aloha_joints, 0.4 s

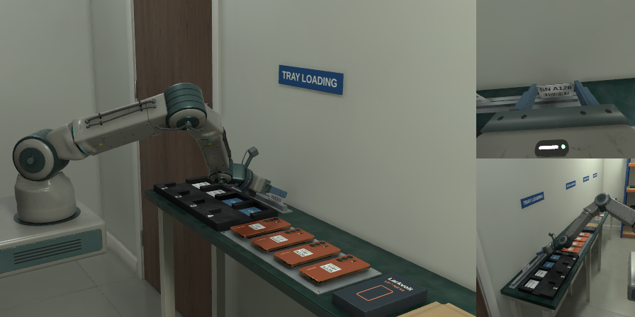R joints 41 67 49 103 12 -42 126, 762 -56 59, 90 -4 -44, -4 -100 0, 74. Torso joints 533. Base. Camera -320 -1430 618, 55 80 -25, 83 -56 0
[0.709, 1.174, 0.849, 1.793, 0.217, -0.737, 2.192, 0.68, 0.533, 0.000, 0.000, 0.000]

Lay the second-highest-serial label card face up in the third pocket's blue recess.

[0.711, 1.123, 0.858, 1.811, 0.269, -0.716, 2.182, 0.66, 0.533, 0.000, 0.000, 0.000]
